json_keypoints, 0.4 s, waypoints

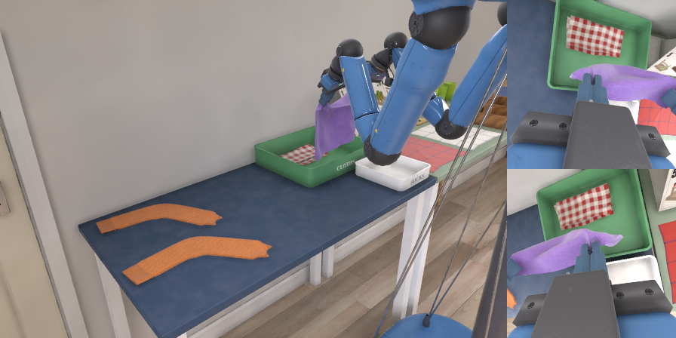R 541 -139 1126, 57 12 -81, -5 -98 -17, 5. L 547 25 1126, 56 -17 -81, -4 -98 18, 4. Base. Camera -346 1041 1477, 72 -56 -41, -63 -78 -4
{"right": {"points": [471.8, -152.5, 1222.9, 541.3, -126.3, 1127.8, 540.1, -150.9, 1123.5]}, "left": {"points": [479.8, 45.3, 1223.1, 546.8, 13.0, 1128.2, 547.9, 36.7, 1123.9]}, "base": [0.0, 0.0, 0.000]}

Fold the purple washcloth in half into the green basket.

{"right": {"points": [485.6, -144.5, 1157.1, 539.5, -125.4, 1050.9, 538.2, -149.7, 1048.7]}, "left": {"points": [492.5, 34.7, 1156.8, 544.3, 13.1, 1050.3, 545.2, 33.0, 1048.6]}, "base": [0.1, 0.1, 0.000]}
